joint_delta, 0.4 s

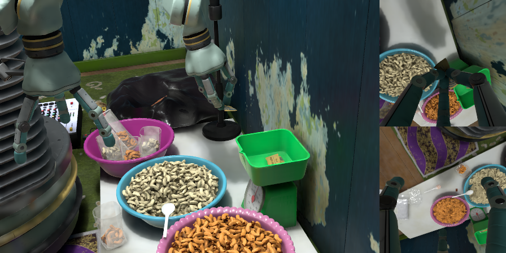R joints 51 -3 -67 80 92 -128 26, 444 84 428, 0 0 -100, 0 100 0, 142, tips 0 -82 147, 71 41 147, -71 41 147. L joints 17 58 -38 90 67 -82 -68, 426 489 335, 18 17 -97, 43 87 24, 2, tips 0 16 147, 5 -1 147, -6 0 147. Torso joints 18. Camera 1097 -217 777, -66 60 -46, 70 71 -8

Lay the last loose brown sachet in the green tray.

L635388465396447452434499t500492496i488505493m513504493
